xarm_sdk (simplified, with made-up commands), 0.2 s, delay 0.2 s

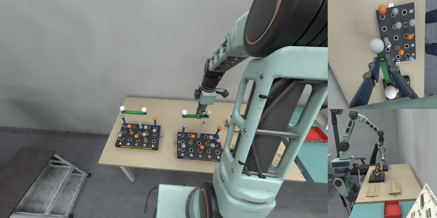R 458 -26 224, 0 0 -100, -100 -7 0, 17. Base. Camera -2 140 757, 67 5 -74, 7 -100 0
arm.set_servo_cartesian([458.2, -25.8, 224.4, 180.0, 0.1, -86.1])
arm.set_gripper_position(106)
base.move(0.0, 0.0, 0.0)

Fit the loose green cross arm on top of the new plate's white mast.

arm.set_servo_cartesian([454.2, -32.8, 223.2, 179.7, 0.0, -86.1])
arm.set_gripper_position(0)
base.move(0.0, -0.2, 0.0)
